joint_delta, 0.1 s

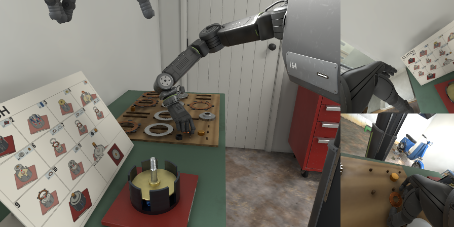R joints 73 57 -105 91 120 -67 -97, 390 -250 7, -11 -6 -99, -49 87 0, 28, tips 13 11 90, 13 68 91, 5 37 62, -8 34 55, -18 33 51. L joints 144 48 -124 102 98 -67 49, 538 223 420, 0 0 -100, -100 0 0, 81, tips 13 10 103, 18 -89 104, 3 -90 105, -11 -90 102, -24 -88 86. Torso joints 792. Base. Camera 477 526 410, -4 -92 -38, -100 5 -3

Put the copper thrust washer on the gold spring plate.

R499499500498501500499494t501505500i501495500m500500499r500500500l500500500 L500499500499500500500500 B500500500
